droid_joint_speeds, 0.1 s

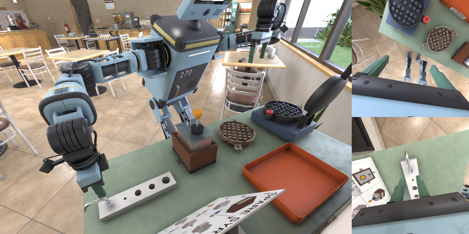R joints 121 89 -104 75 -86 82 -91, 387 -682 124, 1 3 -100, -97 23 0, 30. L joints 125 38 -66 115 110 -113 83, 399 165 358, 0 1 -100, 0 -100 -1, 110. Torso joints 409. Base. Camera 759 -692 555, -64 54 -54, 66 75 -3

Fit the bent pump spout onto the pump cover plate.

[0.00, 0.00, 0.00, -0.01, 0.00, 0.00, -0.01, 0.72, 0.00, -0.01, 0.00, 0.00, 0.00, 0.00, 0.00, 0.00, 0.000, 0.000, 0.000, 0.00]
